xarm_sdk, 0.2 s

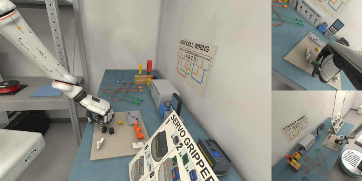R 360 366 31, 0 0 -100, 96 27 0, 3, tips 24 49 155, 25 85 157, 9 62 105, -14 57 94, -30 55 85. Base. Camera 581 -190 518, -7 90 -44, 100 9 4
arm.set_servo_cartesian([359.7, 366.3, 31.3, -180.0, 0.1, 105.4])
arm.set_gripper_position(17)
arm.move_thumb(24.3, 49.0, 154.7)
arm.move_index(25.5, 84.6, 156.6)
arm.move_middle(8.9, 61.7, 105.2)
arm.move_ring(-14.3, 57.1, 93.6)
arm.move_little(-30.5, 55.1, 84.6)
base.move(0.0, 0.0, 0.0)

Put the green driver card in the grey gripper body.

arm.set_servo_cartesian([360.1, 366.3, 30.9, -180.1, 0.0, 105.4])
arm.set_gripper_position(16)
arm.move_thumb(24.2, 49.0, 154.7)
arm.move_index(25.1, 84.2, 156.8)
arm.move_middle(8.9, 61.6, 105.5)
arm.move_ring(-14.2, 56.9, 93.6)
arm.move_little(-30.2, 55.1, 84.7)
base.move(-0.1, 0.1, 0.0)
